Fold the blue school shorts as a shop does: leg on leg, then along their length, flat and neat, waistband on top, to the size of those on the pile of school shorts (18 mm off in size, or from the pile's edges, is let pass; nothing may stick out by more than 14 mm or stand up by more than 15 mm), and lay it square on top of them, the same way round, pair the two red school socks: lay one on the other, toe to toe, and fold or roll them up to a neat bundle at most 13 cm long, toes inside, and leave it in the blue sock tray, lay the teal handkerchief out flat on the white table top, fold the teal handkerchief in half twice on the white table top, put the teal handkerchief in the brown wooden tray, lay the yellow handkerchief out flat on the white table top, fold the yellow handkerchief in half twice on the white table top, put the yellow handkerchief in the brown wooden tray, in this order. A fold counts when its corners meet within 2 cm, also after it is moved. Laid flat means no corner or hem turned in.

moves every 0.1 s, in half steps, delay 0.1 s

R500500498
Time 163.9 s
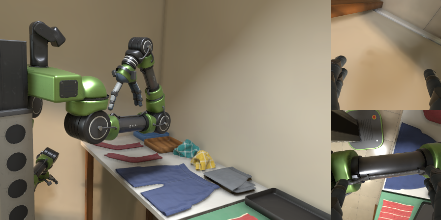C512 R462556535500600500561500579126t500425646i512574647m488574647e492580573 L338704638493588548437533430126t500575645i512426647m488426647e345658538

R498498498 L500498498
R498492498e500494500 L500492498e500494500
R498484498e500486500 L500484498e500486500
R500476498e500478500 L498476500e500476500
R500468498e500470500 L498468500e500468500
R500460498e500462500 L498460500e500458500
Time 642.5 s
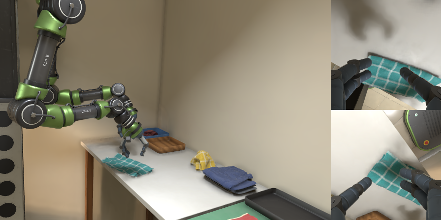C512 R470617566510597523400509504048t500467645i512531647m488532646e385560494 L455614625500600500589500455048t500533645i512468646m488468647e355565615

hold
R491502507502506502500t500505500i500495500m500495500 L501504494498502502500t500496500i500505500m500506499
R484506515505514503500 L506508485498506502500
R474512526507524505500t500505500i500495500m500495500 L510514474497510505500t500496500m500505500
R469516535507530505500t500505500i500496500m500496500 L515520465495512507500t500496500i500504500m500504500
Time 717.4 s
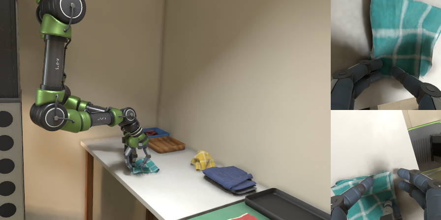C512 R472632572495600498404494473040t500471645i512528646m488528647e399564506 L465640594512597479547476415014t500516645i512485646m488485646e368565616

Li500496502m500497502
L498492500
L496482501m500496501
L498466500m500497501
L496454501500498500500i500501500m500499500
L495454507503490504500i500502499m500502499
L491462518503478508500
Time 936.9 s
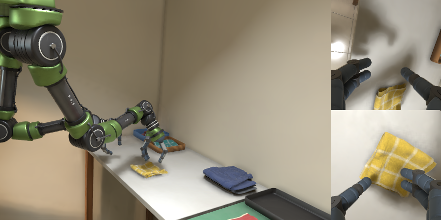C512 R491628582499600501406499534049t500466645i512533647m488533646e430584514 L440625605533587538563450559050t500534646i512467647m488467647e327596561

R492504499500538500500 L467510469516496485500
R492506501500538502500 L467510467516496485500
R492508501500538502500 L465512467516496487500
R492508501500538500500 L464512465518498487500
R492508499500538500500 L466514465518498485500
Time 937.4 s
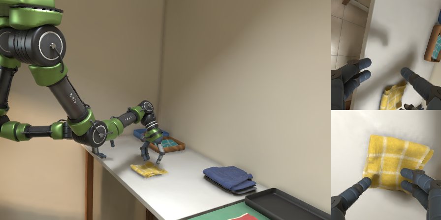C512 R490629583499600501419498559049t500466645i512533647m488533646e432581518 L433627598540577549556437554050t500534646i512467647m488467647e315594564

R492508499500538500500 L466514465518498485500
R492508499500536500500 L466516465516496485500
R492510499500536500500 L466514463516496487500
R492510499500534500500 L466516463514496488500
R492508499500534500500 L468516464514498488500
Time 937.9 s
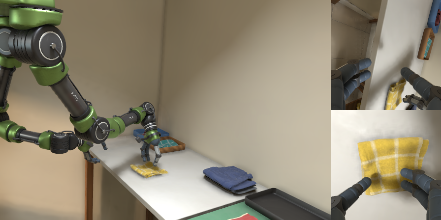C512 R488631583500600501439499579049t500466645i512533647m488533646e434579521 L426630591547566559548425546050t500534646i512467647m488467647e310591572

R494508499500528500500 L473514470513498490500
R494506499500522500500 L480510475511498492500
L487506484505498495500
hold
hold
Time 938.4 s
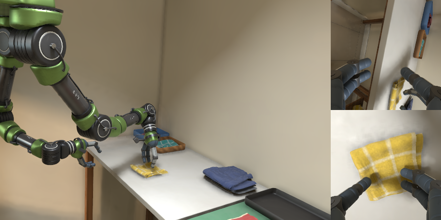C512 R487633583500600501453499588049t500466645i512533647m488533646e435577524 L421632586550558565542419540050t500534646i512467647m488467647e311591579

R500498498
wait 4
L502500498
hold
hold
hold
R498508498
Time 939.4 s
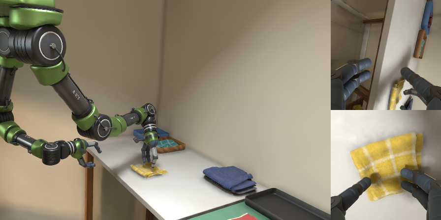C512 R487633583500600501453499588049t500466645i512533647m488533646e435576524 L422632586550558564542419541050t500534646i512467647m488467647e312591579

R498518498
R498526498
R500526498
R500524498
R500522498
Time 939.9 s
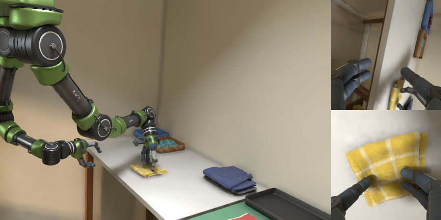C512 R487637583500600501453499588049t500466645i512533647m488533646e435576524 L422632586550558564542419541050t500534646i512467647m488467647e312591579

R500518498
R500514498
R500510498
R500508498
R495506497500494500500
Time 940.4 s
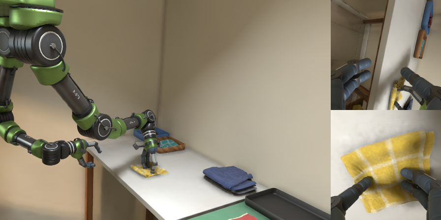C512 R487641583500600501453499588049t500467645i512533647m488532646e435576524 L422632586550558564542419541050t500534646i512467647m488467647e312591579

R491506495500488500500 L500498498
R489506496500480502500t500499500
R487506494500476502500m500501500
R485506494500472502500
R485506494500470500500
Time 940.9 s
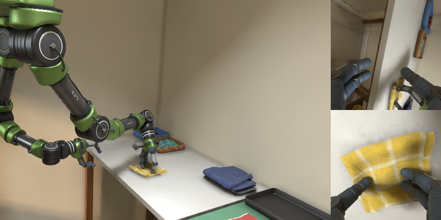C512 R486641583500600501444499583050t500466645i512533646m488532646e434578523 L422632586550558564542419541050t500534646i512467647m488467647e312591579

R483506494500468500500t500500501
R483506496500466500500
R485506496500464502500
R485506496500462502500
R485506494500462502500m500501501
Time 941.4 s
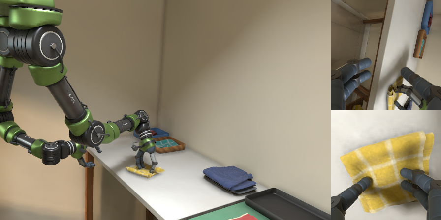C512 R483641583500600501426499567051t500465646i512532646m488533646e430582519 L421632586550558564542419541050t500534646i512467647m488467647e312591579

R485506494500460502500i500502501
R485506494500458502500m500501501
R485506496500458502500t500502500
R485506496500458500500
R485506496500458500500i500501500
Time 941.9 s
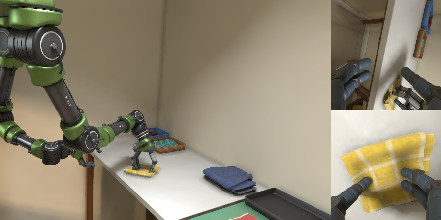C512 R481641582499600500409499542051t500466646i512533647m488533647e426586513 L422632586550558564542419541050t500534646i512467647m488467647e312591579

R485506494500456500500
R485506494500456502500m500502500
R485506494500458502500
R483506494500458500500
R481506493500460500500
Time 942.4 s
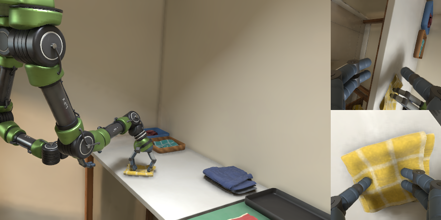C512 R478641582499600500401499513050t500466646i512533647m488534647e423589508 L422632586550558564542419541050t500534646i512467647m488467647e312591579

R477506493500460500500
R472506492500462502500m500501500
R471506492500462500500
R468506491498464500500
R468506491498466500500
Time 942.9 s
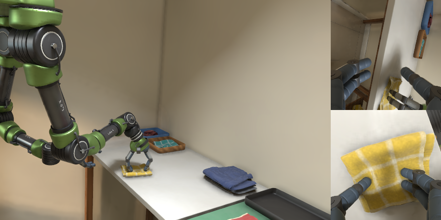C512 R473641581499600500401499485050t500466646i512533647m488533647e419592502 L422632586550558564542419541050t500534646i512467647m488467647e312591579

R468506491498468502500m500501500
R469506493500472502500
R469506493500474502500
R469506493500478502500t500500501
R468506491500484500500
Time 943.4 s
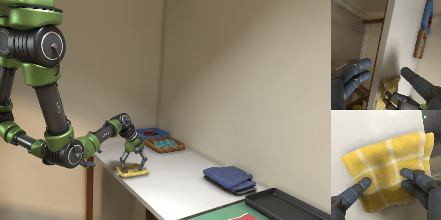C512 R467641580499600500407499464050t500466646i512533647m488533646e416594497 L422632586550558564542419541050t500534646i512467647m488467647e312591579

R470506490498490500500t500501500
R470508490498494502500t500501500
R472508492
R477508493
R479508493
